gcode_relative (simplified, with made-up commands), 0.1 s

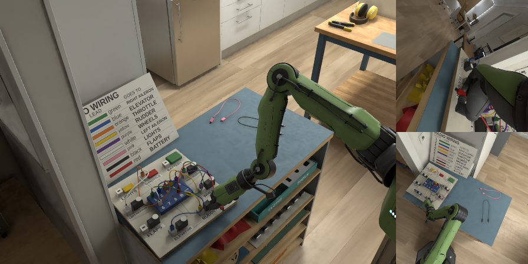R 453 -394 910, 17 -37 -91, 98 15 13, 2, tips 18 34 106, 19 58 108, 7 44 69, -10 41 61. Base. Camera 764 335 1941, -24 -71 -66, -93 36 -4

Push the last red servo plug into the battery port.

G91 G1 X0.8 Y-0.1 Z6.2 A-0.6 B-1.2 C0.1 S0.0
M100 (ring) 0.0 1.0 -0.8
